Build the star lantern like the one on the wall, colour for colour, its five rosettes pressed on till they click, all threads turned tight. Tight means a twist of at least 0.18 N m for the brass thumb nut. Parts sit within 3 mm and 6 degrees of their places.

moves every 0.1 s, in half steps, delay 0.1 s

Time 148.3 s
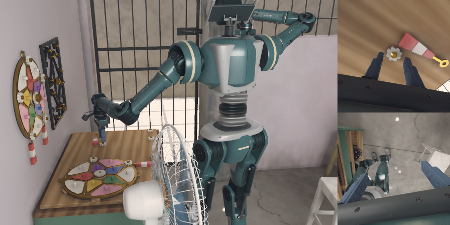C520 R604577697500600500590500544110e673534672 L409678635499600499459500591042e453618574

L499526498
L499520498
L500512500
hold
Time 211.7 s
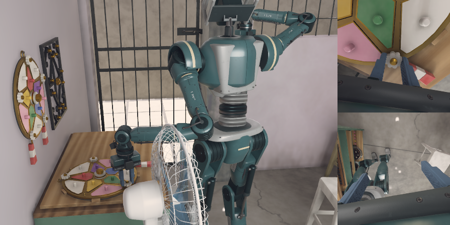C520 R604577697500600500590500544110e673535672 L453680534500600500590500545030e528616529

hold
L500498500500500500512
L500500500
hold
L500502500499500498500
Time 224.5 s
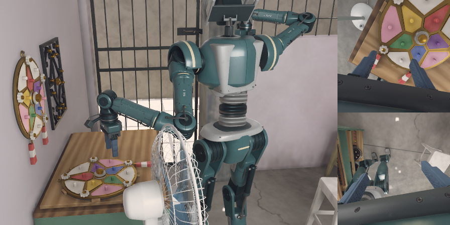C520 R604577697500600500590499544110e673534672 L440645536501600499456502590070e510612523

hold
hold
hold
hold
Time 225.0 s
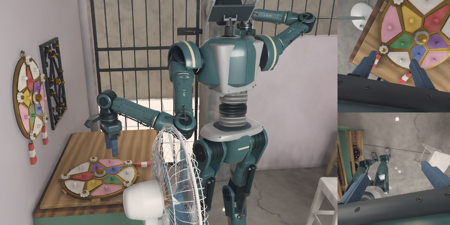C520 R604577697500600500590500544110e673534672 L440645535501600499456501590070e510612523

done
